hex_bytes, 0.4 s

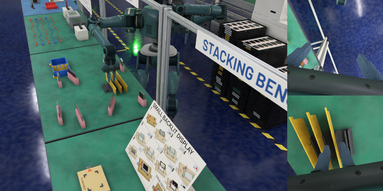R -207 879 1522, -1 100 0, -92 -1 -40, 25. L 206 648 1608, 0 100 0, 99 0 -11, 110. Base. Camera 960, 0 55 83, 100 0 0

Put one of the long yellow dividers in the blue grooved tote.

6D27F192B800800800DA9800800800800800800000800800800
